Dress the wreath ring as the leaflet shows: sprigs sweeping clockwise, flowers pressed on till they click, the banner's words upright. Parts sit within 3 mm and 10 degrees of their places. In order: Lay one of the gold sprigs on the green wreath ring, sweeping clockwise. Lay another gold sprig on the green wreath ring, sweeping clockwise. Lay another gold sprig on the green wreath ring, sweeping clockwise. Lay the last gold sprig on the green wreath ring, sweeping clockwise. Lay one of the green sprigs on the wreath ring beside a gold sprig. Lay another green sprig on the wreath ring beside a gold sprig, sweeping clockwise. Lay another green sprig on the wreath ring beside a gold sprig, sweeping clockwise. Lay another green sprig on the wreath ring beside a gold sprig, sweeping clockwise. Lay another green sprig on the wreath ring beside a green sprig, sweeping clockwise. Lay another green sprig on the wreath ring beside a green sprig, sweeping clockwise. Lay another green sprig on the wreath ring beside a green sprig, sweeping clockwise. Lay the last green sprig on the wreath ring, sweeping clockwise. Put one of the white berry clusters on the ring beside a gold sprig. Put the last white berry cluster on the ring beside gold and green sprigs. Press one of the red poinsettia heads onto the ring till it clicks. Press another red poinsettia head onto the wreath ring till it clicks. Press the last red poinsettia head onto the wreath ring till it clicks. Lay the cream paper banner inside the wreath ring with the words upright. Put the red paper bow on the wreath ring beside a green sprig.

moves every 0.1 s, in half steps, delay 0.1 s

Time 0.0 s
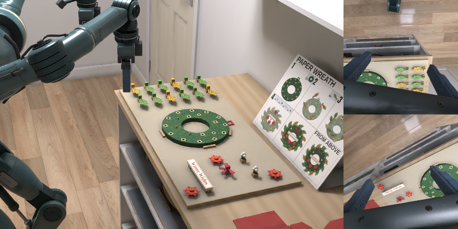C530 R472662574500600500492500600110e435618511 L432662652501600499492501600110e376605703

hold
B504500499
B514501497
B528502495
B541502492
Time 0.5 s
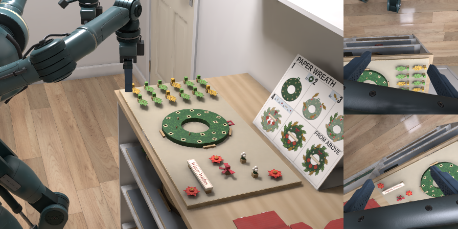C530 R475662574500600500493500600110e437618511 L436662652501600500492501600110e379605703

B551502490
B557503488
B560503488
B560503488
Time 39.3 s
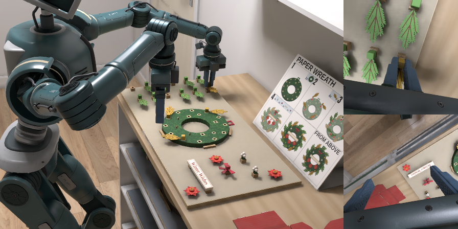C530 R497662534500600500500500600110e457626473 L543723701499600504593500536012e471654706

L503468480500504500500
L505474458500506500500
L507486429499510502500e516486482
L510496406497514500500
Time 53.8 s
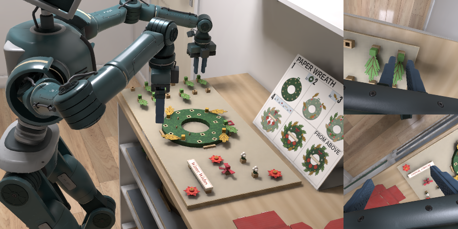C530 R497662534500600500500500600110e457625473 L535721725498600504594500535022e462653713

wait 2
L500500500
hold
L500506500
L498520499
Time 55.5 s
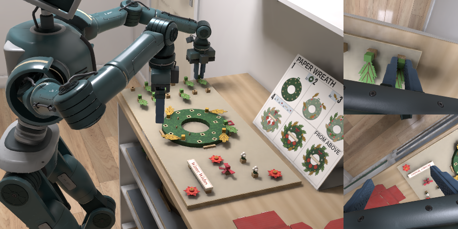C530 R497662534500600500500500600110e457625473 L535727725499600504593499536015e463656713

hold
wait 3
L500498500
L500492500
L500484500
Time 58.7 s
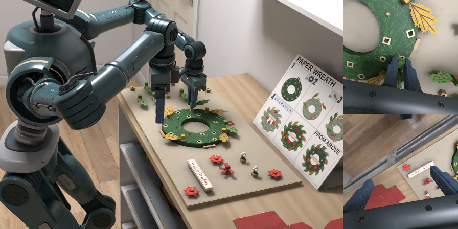C530 R497662534500600500500500600110e457625473 L525722654501600500456501590012e472650705

L502504504498502503500
L502508501
L500510500
L500512500
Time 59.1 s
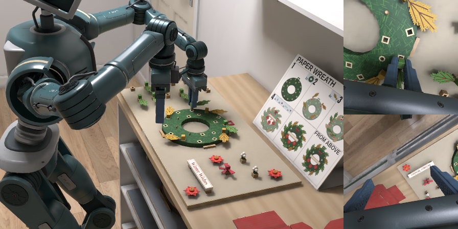C530 R497662534500600500500500600110e457625473 L526723654499600498457501590012e472651705

L500512500
L500512500
L500510500
L500508500
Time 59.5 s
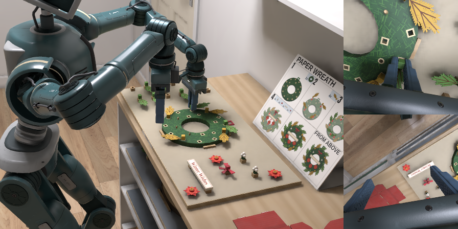C530 R497662534500600500500500600110e457625473 L526725654499600498457501590012e473652705

hold
hold
hold
L500500500500500500510
hold
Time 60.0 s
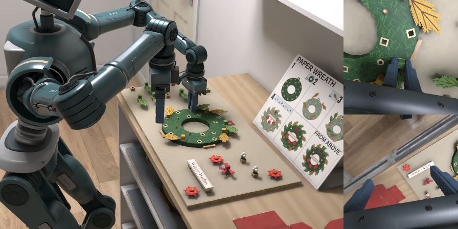C530 R497662534500600500500500600110e457625473 L526726654499600498457501590012e473652704

hold
hold
L500488500
L500466500
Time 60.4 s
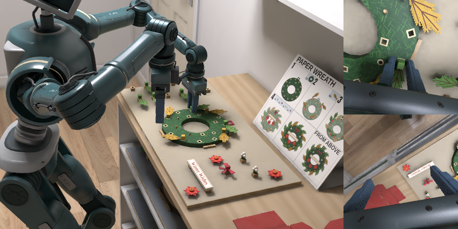C530 R497662534500600500500500600110e457625473 L526726654499600498457501590022e473652704

L495462509502492501500
L487476523502482501500
L475492542502468501500
L464498566502450501500
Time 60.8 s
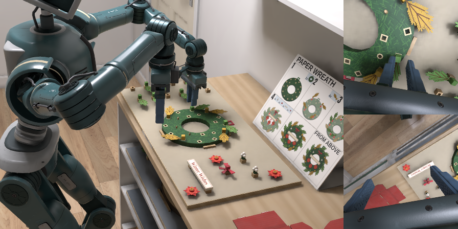C530 R497662533500600500500500600110e457625473 L524720657499600499452500587022e471650707

L455500581503438500500e433498550
L450500588503434500500e428498547
L448500589504430501500e423498544
L448502589504430501500
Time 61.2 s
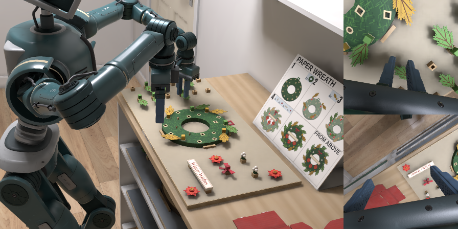C530 R497662534500600500500500600110e457625473 L515720673499600500419499559022e457650717

L450500590504430498500
L450500590504430498500
L451500586504432501500
L453502583504436501500
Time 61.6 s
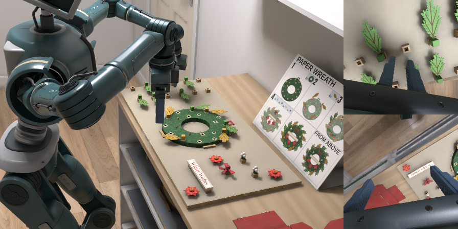C530 R497662534500600500500500600110e457625473 L504720693499600501400499510022e438652724

L460502570504446498500
L469502552504460498500
L483502532503476500500
L493508515
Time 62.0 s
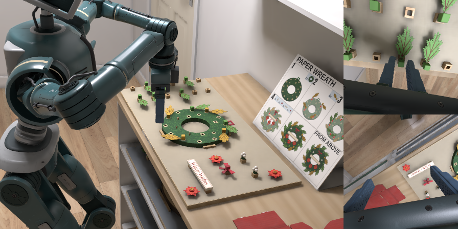C530 R497662534500600500500500600110e457625473 L495720708499600503405500470022e425654727

L499508502
hold
hold
hold
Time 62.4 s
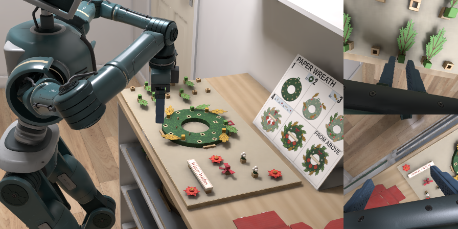C530 R497662534500600500500500600110e457625473 L494722710499600504406500465022e424654727

L499504502500500500500
L499508502500498500500
L497516500
L497522500500500500492
L500522500
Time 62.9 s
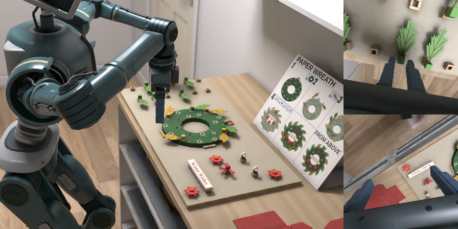C530 R497662534500600500500500600110e457625473 L494723710498600504407500464022e424654727

L502516501
L500510500
hold
hold
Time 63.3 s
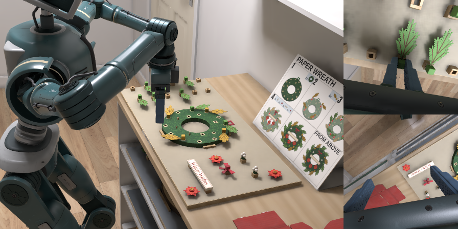C530 R497662534500600500500500600110e457625473 L494727710498600504406500465014e424654727

hold
hold
hold
L500500500500500500497
L500502500
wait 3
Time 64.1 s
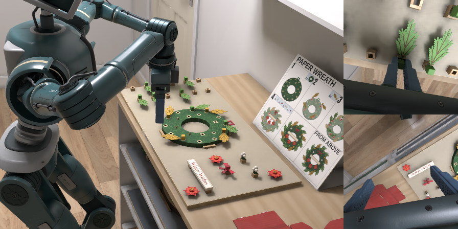C530 R497662533500600500500500600110e457625473 L494727710499600504406500465012e424654727

hold
hold
L500498500
L500492500
L502484501
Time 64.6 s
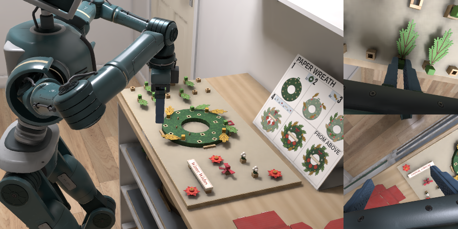C530 R497662534500600500500500600110e457625473 L494727710498600504406500465012e424654727

L500478500
L500470500
L501464498500502500500
L504466482500518500500
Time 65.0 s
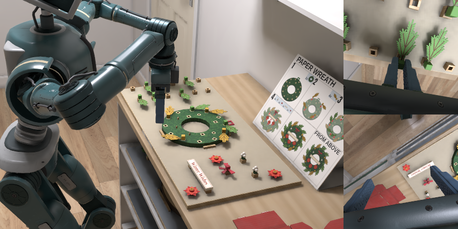C530 R497662534500600500500500600110e457625473 L494723710498600504406500465012e423654727

L504474462499538502500
L505486438498562503500
L508496418496584502500
L508500405496598502500
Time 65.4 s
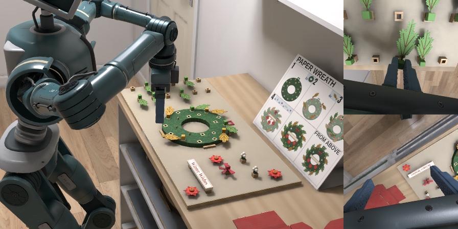C530 R497662534500600500500500600110e457625473 L495717702499600503400499492012e426653727

Re502500501 L509500401498604503500e560486488
L509500398498606503500e568482484
L510500399496606502500e573486478
L509500398496606502500e578490472
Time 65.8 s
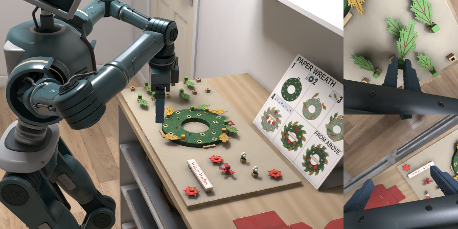C530 R497662534499600500500500600110e457625473 L497717681500600503423498563012e438651724

L509500398496606502500e580488466
L510502399496606502500e580486459
L510500396497608500500e582490453
L510498399497606500500e580494446
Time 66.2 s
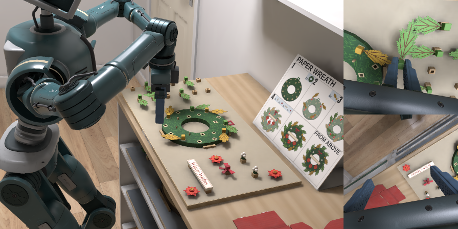C530 R497662534500600500500500600110e457626473 L499717658500600501493499600012e456648717

L509500401497604500500e577494441
L508506405497600500500e572500434
L509510411497592500500e564502434
L506518431498572499500
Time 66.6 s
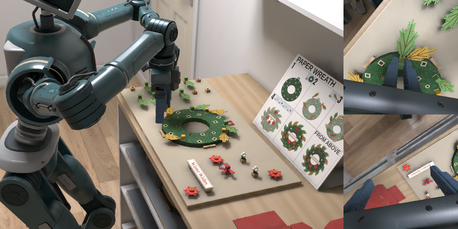C530 R497662534499600500500500600110e457625473 L501717636500600500566500575012e473647704

L504520452498550499500
L503516477500526500500
L502512494
hold
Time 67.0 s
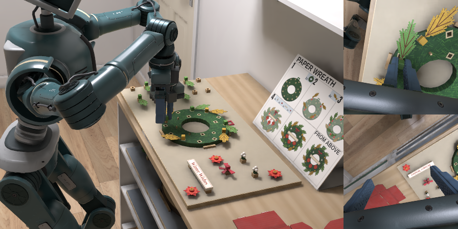C530 R497662534499600500500500600110e457625473 L502721625500600500590500544012e481649695

hold
hold
hold
hold
L497502500497500500500
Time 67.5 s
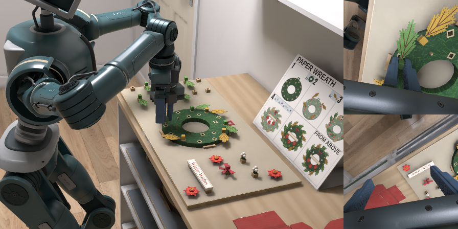C530 R497662534500600500500500600110e457625473 L502722625501600500590500544012e481649695

L496506502496500499500
L496508502
L497510500
L500512500
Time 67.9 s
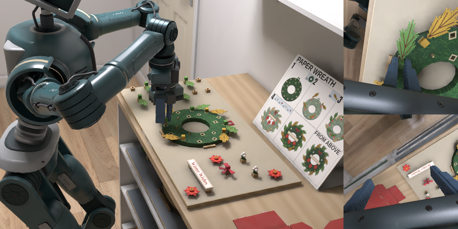C530 R497662534500600500500500600110e457625473 L501723625501600498590500544012e480650696

L502512501
L500512500
L500510500
L500510500
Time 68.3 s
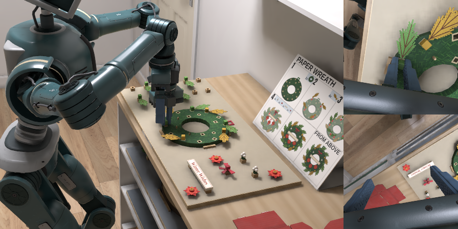C530 R497662534500600500500500600110e457625473 L501726625501600498590500544012e480651696

hold
hold
hold
L500500500498500499510
hold
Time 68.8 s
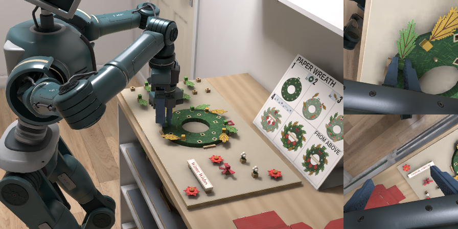C530 R497662534500600500500500600110e457625473 L501727625501600498590500544012e480652696

hold
hold
L500488500
L500468500
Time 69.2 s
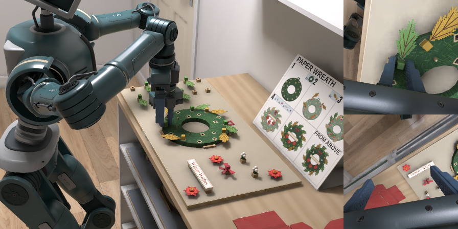C530 R497662534500600500500500600110e457625473 L501727625502600497590500544022e480652696

L495462509
L488478526502500501500
L475492549503502502500e465488541
L463498573503504502500e445494558
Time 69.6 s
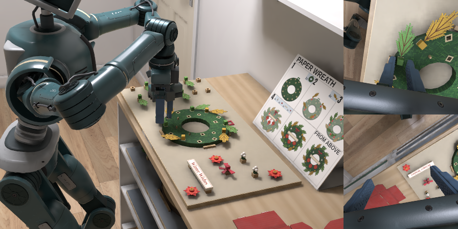C530 R497662533500600500500500600110e457625473 L500721628501600498590500544022e478650699

L456500590503504502500e425498571
L449500598503504502500e409504571
L448500599504506501500e396504571
L447500603504506501500
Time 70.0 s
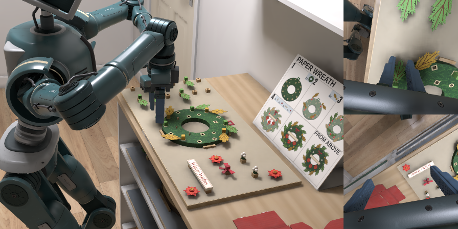C530 R497662534500600500500500600110e457626473 L491720646500600500591500541022e462649713

L450500600503506502500
L451502596505506504500
L459500579
L470500558503502502500
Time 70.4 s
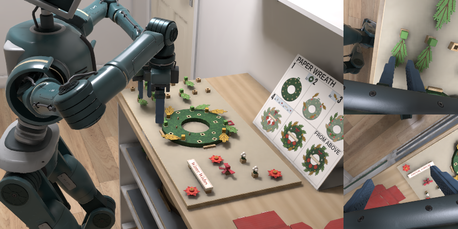C530 R497662534499600500500500600110e457625473 L480721668499600502593500537022e435652725

L483502535
L495508514
L500508503
hold
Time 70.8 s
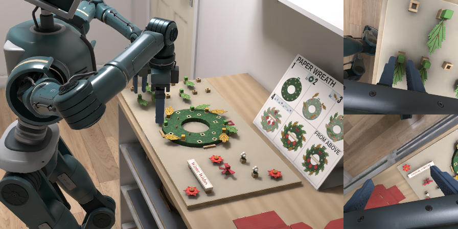C530 R497662534500600500500500600110e457625473 L475721676498600503593500536022e424654727

hold
hold
L501514498501500498500
L501526498501500498493
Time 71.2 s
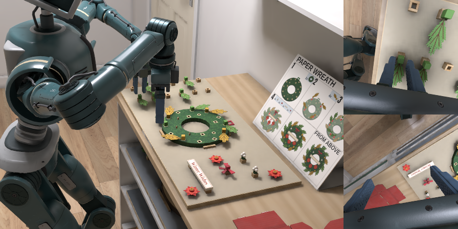C530 R497662534500600500500500600110e457625473 L475722676498600504593500536022e424654727

L500526500
L498518499
L498510499
hold
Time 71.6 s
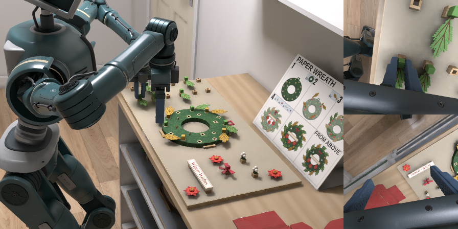C530 R497662534500600500500500600110e457625473 L475727676499600504593500536015e426654727

hold
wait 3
L502500501500500500497
L502502501
L500502500
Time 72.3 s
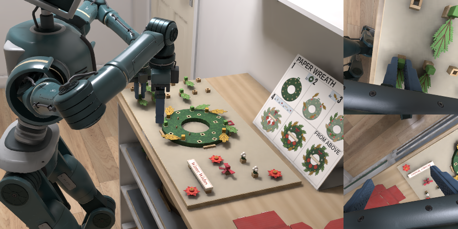C530 R497662534500600500500500600110e457625473 L475727676499600504593500536013e426654727

hold
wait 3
L500498500
L500492500
L500484500
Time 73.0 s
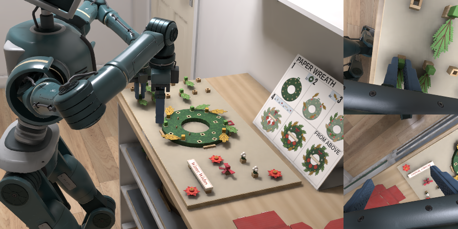C530 R497662534500600500500500600110e457625473 L475727676499600504593500536012e426654727

L500478500
L500470500
L502464497500502500500
L511466486500510500500
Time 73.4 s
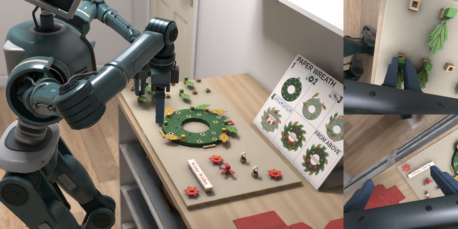C530 R497662534500600500500500600110e457625473 L475723676499600504593500536012e425654727

L523474467500518500500
L540488445499530502500
L554496428499540502500e609476474
L562500417497548500500e624472455
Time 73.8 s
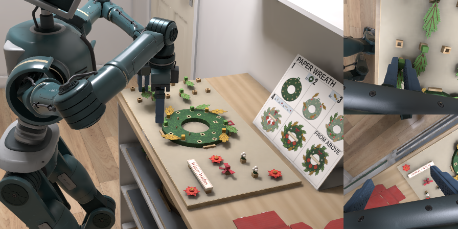C530 R497662534500600500500500600110e457625473 L480717669499600504597500523012e435652725

L565500414497550500500
L566502409496552502500
L567502408497552500500
L568500409497552500500
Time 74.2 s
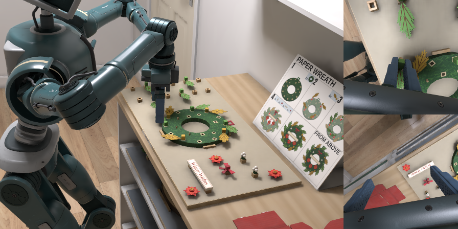C530 R497662534500600500500500600110e457625473 L494717650499600503599501486012e461647714

L566500409497552500500
L568500409498552499500e575496414
L568500409498552499500e565496414
L567500410497552500500e556500412
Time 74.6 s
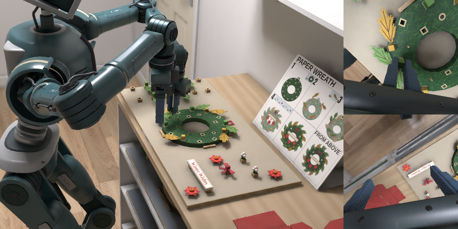C530 R497662534500600500500500600110e457625473 L509717630499600502586501449012e480646696

L564502411497550500500
L565504414498548499500
L559510421498544499500
L545516442498534499500
